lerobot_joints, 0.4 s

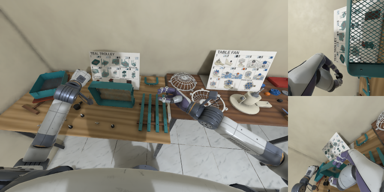R joints 20 57 -41 133 39 -15 113, 439 -47 272, -1 100 0, 99 1 -14, 34, tips 15 22 124, 24 71 125, 6 71 125, -10 40 66, -22 39 59. L joints 4 40 5 121 7 -52 -18, 579 430 225, 58 62 -53, -81 46 -35, 9, tips 15 -28 125, 16 -58 126, 6 -45 63, -11 -43 56, -22 -42 51. Torso joints 631. Base. Head 5 49. Camera 127 6 619, 65 5 -76, 8 -100 0
{"right_j1.pos": 20.0, "right_j2.pos": 56.8, "right_j3.pos": -41.2, "right_j4.pos": 133.1, "right_j5.pos": 38.8, "right_j6.pos": -14.6, "right_j7.pos": 113.4, "right_grip.pos": 35, "right_thumb_x.pos": 15.0, "right_thumb_y.pos": 22.3, "right_thumb_z.pos": 124.0, "right_index_x.pos": 23.8, "right_index_y.pos": 71.2, "right_index_z.pos": 125.2, "right_middle_x.pos": 6.5, "right_middle_y.pos": 71.3, "right_middle_z.pos": 124.9, "right_ring_x.pos": -9.7, "right_ring_y.pos": 39.8, "right_ring_z.pos": 65.6, "right_little_x.pos": -21.5, "right_little_y.pos": 39.4, "right_little_z.pos": 59.2, "left_j1.pos": 4.0, "left_j2.pos": 39.7, "left_j3.pos": 4.9, "left_j4.pos": 121.2, "left_j5.pos": 6.6, "left_j6.pos": -51.9, "left_j7.pos": -17.7, "left_grip.pos": 9, "left_thumb_x.pos": 15.2, "left_thumb_y.pos": -28.2, "left_thumb_z.pos": 124.8, "left_index_x.pos": 16.4, "left_index_y.pos": -58.5, "left_index_z.pos": 126.0, "left_middle_x.pos": 6.4, "left_middle_y.pos": -45.1, "left_middle_z.pos": 62.7, "left_ring_x.pos": -10.6, "left_ring_y.pos": -42.6, "left_ring_z.pos": 56.1, "left_little_x.pos": -22.1, "left_little_y.pos": -41.8, "left_little_z.pos": 51.1, "t1.pos": 631.2, "forward.pos": 0.0, "left.pos": 0.0, "turn_left.pos": 0.0, "pan.pos": 4.7, "tilt.pos": 49.2}

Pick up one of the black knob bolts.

{"right_j1.pos": 19.9, "right_j2.pos": 56.7, "right_j3.pos": -41.2, "right_j4.pos": 133.1, "right_j5.pos": 38.8, "right_j6.pos": -14.7, "right_j7.pos": 113.4, "right_grip.pos": 35, "right_thumb_x.pos": 15.1, "right_thumb_y.pos": 22.0, "right_thumb_z.pos": 124.0, "right_index_x.pos": 23.8, "right_index_y.pos": 71.5, "right_index_z.pos": 125.0, "right_middle_x.pos": 6.3, "right_middle_y.pos": 70.9, "right_middle_z.pos": 124.9, "right_ring_x.pos": -9.7, "right_ring_y.pos": 39.8, "right_ring_z.pos": 65.5, "right_little_x.pos": -20.6, "right_little_y.pos": 39.3, "right_little_z.pos": 59.3, "left_j1.pos": -3.6, "left_j2.pos": 36.9, "left_j3.pos": 3.6, "left_j4.pos": 125.8, "left_j5.pos": -6.6, "left_j6.pos": -38.9, "left_j7.pos": -21.1, "left_grip.pos": 0, "left_thumb_x.pos": 18.2, "left_thumb_y.pos": -39.2, "left_thumb_z.pos": 121.8, "left_index_x.pos": 17.4, "left_index_y.pos": -48.0, "left_index_z.pos": 122.0, "left_middle_x.pos": 6.4, "left_middle_y.pos": -45.2, "left_middle_z.pos": 63.1, "left_ring_x.pos": -10.8, "left_ring_y.pos": -42.9, "left_ring_z.pos": 55.8, "left_little_x.pos": -21.4, "left_little_y.pos": -40.9, "left_little_z.pos": 51.7, "t1.pos": 631.2, "forward.pos": 0.0, "left.pos": 0.0, "turn_left.pos": 0.0, "pan.pos": 4.7, "tilt.pos": 49.2}
